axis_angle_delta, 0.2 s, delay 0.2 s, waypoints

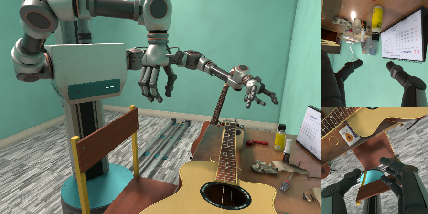R 637 7 316, 0 1 -100, 13 -99 -1, 53, tips 0 -38 144, 23 20 147, 0 33 146, -23 20 147. L 690 588 194, 84 -31 -44, 34 94 -1, 50, tips 0 35 144, 23 -98 133, 0 -33 147, -23 -98 133. Base. Camera 1146 -373 471, -76 57 -29, 60 80 -2

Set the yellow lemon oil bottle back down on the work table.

done
